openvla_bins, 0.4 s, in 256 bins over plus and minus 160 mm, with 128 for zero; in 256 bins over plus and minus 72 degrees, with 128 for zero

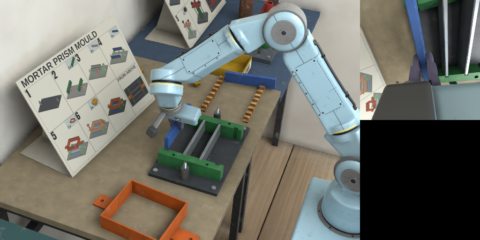R -14 12 1594, 10 55 83, 92 25 -28, 12. Camera 1893, 2 -78 -63

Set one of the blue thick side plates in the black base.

128 134 132 128 128 128 0
